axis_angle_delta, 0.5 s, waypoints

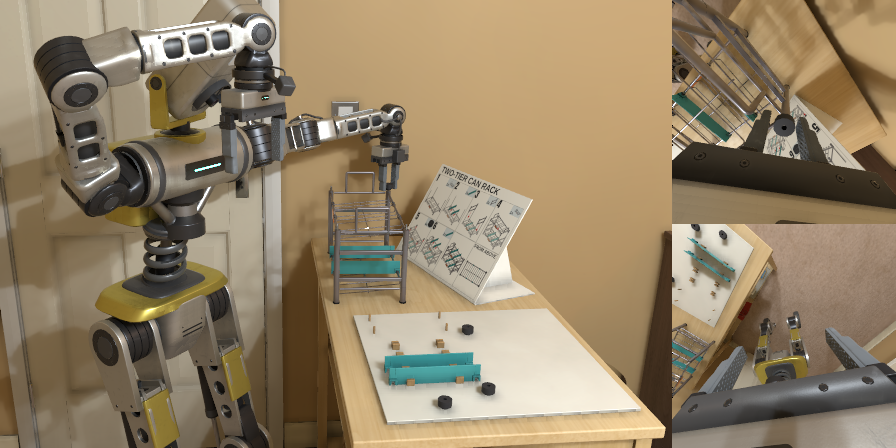R 326 -102 476, 0 0 -100, 0 -100 0, 110. L 100 759 212, 0 -4 -100, 25 97 -3, 36. Base. Camera 1093 -995 742, -53 79 -31, 83 56 1

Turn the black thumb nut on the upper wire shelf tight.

right position: 0.0 0.0 0.0
left position: 0.1 0.0 0.0; rotation: 0.00 0.00 1.00 48.3
base: 0.0 0.0 0.0
